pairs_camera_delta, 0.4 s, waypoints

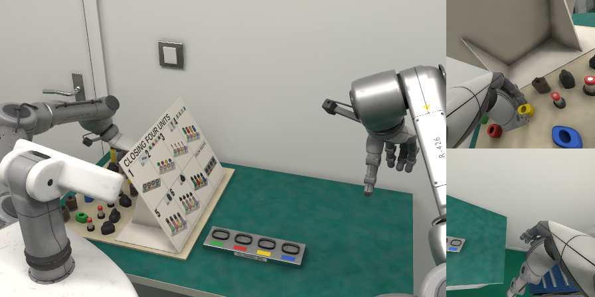R 306 52 1005, 0 87 50, 68 -37 64, 104, tips 9 -10 133, 25 112 135, 7 113 135, -11 113 131. L -292 88 1687, 4 86 50, -99 -4 14, 19, tips 15 -31 134, 25 -65 136, 7 -68 135, -11 -43 69. Base. Camera 959, 0 -86 -50

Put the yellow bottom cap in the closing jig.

R: position x=+0 y=+0 z=+0 thumb thumb_x=+0 thumb_y=+0 thumb_z=+0 | L: position x=+0 y=-24 z=-14 grip=-16 thumb thumb_x=+0 thumb_y=-10 thumb_z=-3 index index_x=-1 index_y=+6 index_z=-2 middle middle_x=+0 middle_y=+6 middle_z=-2 ring ring_x=+0 ring_y=+0 ring_z=-5 | base forward=+0 left=+0 turn_left=+0.0
